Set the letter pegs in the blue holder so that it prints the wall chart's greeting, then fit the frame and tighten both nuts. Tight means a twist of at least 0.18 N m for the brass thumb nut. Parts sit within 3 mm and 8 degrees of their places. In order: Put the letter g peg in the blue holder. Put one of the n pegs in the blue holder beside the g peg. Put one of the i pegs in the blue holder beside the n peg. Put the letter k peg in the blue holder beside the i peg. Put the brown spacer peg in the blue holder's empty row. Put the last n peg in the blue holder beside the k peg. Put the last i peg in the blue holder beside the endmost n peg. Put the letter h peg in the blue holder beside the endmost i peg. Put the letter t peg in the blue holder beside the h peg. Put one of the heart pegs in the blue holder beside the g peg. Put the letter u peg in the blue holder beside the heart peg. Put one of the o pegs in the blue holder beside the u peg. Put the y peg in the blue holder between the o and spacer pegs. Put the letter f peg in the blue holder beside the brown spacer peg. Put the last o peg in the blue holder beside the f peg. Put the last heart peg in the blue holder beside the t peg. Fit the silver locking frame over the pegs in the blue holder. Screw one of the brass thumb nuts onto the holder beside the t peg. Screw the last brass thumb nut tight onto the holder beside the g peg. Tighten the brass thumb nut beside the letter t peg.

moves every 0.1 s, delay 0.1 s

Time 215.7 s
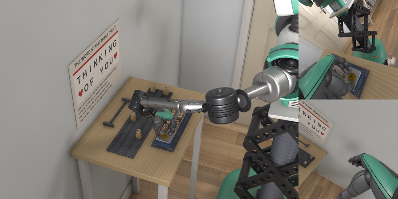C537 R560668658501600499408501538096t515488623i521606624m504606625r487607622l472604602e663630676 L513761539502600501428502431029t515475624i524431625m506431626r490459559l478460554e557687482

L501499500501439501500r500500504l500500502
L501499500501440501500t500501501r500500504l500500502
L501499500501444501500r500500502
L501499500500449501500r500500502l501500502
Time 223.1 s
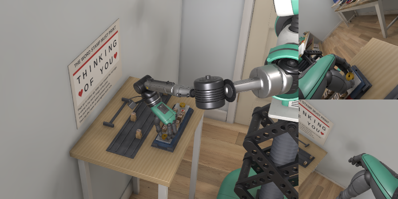C537 R560668658501600499408501538096t515488623i521606624m504606625r487607622l472604602e663631676 L513764539502600499419502559019t515470625i524436625m506436625r490457556l478458551e546686502

L501499500500490500500t500501500i500498500m500497500
L500498499500470500500t500502500i500497500m500497500e502500495
L500496499500451500500t500505500i500496500m500497500r500501502l500501501
L500495499500442501500t500505499i500498500r500500504l501503503
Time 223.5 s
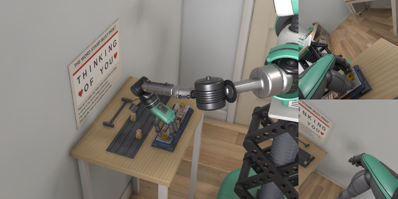C537 R560668658500600499408501538096t515488623i521606624m504606625r487607622l472604602e663630676 L513763539502600500403502525026t515474625i524432625m506432625r490457556l478459551e547686500

L500496499500439500500t500503499i500499500r500501505l501502505e516502468
L500496499500439500500m500499500r500503505
L500496500500439500500t500499500r500503504l500500502
L501498499500439501500r500502503l500499503
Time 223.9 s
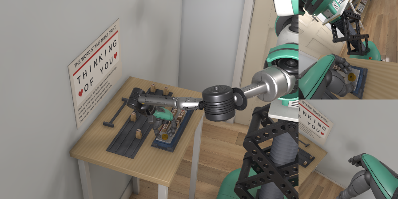C537 R560668658501600499408501538096t515488623i521606624m504606625r487607622l472604602e663630676 L513761539502600501412502453030t515477624i524431625m506431625r490459562l479461555e551687490

L501499499501439501500r500500502
L501499500501439501500r500500502
L501499500501441501500l500500501
L500499500501446501500r500500501
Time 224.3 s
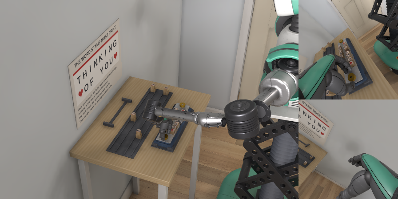C537 R560668658501600499408501538096t515488623i521606624m504606625r487607622l472604602e663630676 L513761538501600501476502403030t515476624i524431625m506431625r490460565l478460558e566688472

L500499501500450501500l500501501
L500499501500455501500
L500499501500459501500
L501500501500461501500l501500501
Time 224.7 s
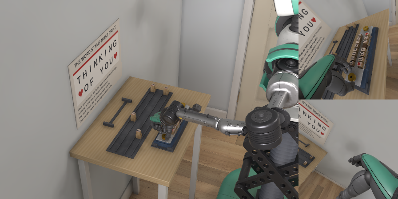C537 R560668658501600499408501538096t515488623i521606624m504606625r487607622l472604602e663630676 L513761538500600501542501409030t515476624i524431625m506431625r490460566l478461559e580689463

L501500501500462501500
L500499501500462502500
L500499501500462501500
L499499501500460501500
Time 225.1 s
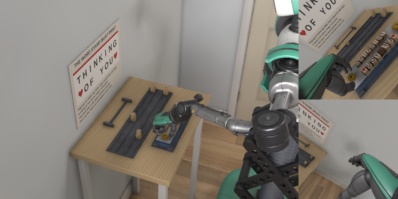C537 R560668658501600499408501538096t515488623i521606624m504606625r487607622l472604602e663630676 L513761538498600501582502443030t515476624i524431625m506431625r490460566l479461560e585689461

L499499501500455501500
L499499500500450501500e467498518
L500499501499445501500
L499499500499441501500e448490537
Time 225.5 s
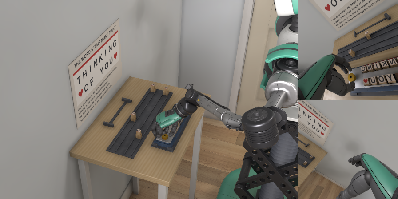C537 R560668658500600499408501538096t515488623i521606624m504606625r487607622l472604602e663630676 L513761539498600501600502504030t515476624i524431625m506431625r490460566l479461560e578689464

L501502500499439500500
L499501499498439500500
L500503501498440499500
L501504501498441499500e469506544
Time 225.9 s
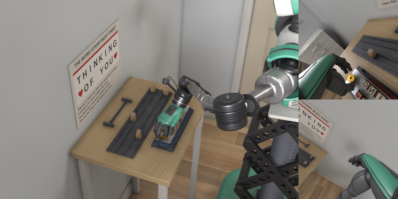C537 R560668658500600499408501538096t515488623i521606624m504606625r487607622l472604602e663631676 L513762538497600499564502577030t515476624i524431625m506431625r490460566l479461560e559687480

L501504501499455499500e480505532
L501504501499473498500e489503519
L501503500499488498500
hold
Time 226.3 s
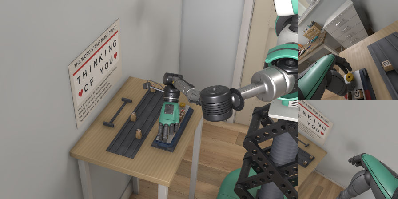C537 R560668658501600499408501538096t515488623i521606624m504606625r487607622l472604602e663631676 L513764539500600497514503599030t515476624i524431625m506431625r490460566l479461560e550689493

L501500500500499500500
hold
hold
Lt500496500i500504500m500505500
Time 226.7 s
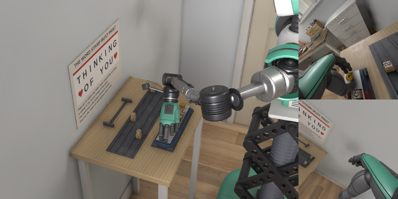C537 R560668658500600499408501538096t515488623i521606624m504606625r487607622l472604602e663631676 L513764539500600497513503599030t515476624i524431625m506431625r490460566l479461560e550689494

hold
Lt500496500i500504500m500505500
Lt500496500i500504500m500504500
Lm500501500
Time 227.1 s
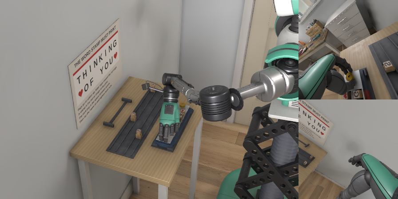C537 R560668658500600499408501538096t515488623i521606624m504606625r487607622l472604602e663631676 L513764539500600497513503599021t515472624i524436625m506435626r490460566l479461560e550689494

L500499500t501492498i499503499m500505498l500500499
Lt502480493i498508497m499511495r500500498l500500497
Lt503474490i498511496m499514494r500500497
L500500499500505500500t501482494i499507498m500510496r500500497l501500497
L501499499500516500500t501486495i499505498m500509496r500500497l501499498
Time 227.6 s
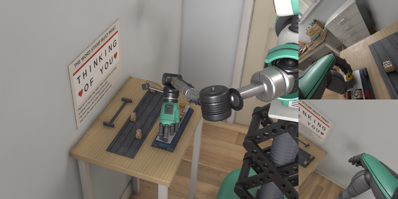C537 R560668658501600499408501538096t515488623i521606624m504606625r487607622l472604602e663631676 L513764539500600497513503599016t516469624i523438625m506436625r490460564l479461557e550689494

L502500499500530500500t500487496m500508497r500500497l501499498
L501500499500545500500r500500497l500500498
L501500499500554499500r500500497l500500498e526493462
L501500499500558499500t499483494i499507498m500509496r500499497l500500498
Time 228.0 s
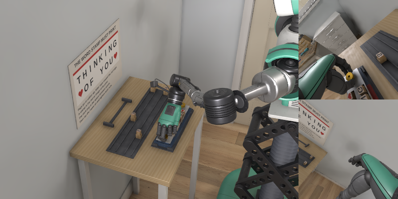C537 R560668658501600499408501538096t515488623i521606624m504606625r487607622l472604602e663631676 L513764539499600498557503582017t517469624i523438624m506437625r490460560l479460554e556688483

L501500500501559500500t499480493i499508498m500510496l500499498
L501500499501559500500t499479492m500511495r500499498l500499498
L500500499501557500500r500499499
L500500499500555500500t499480493r500499499l500499499
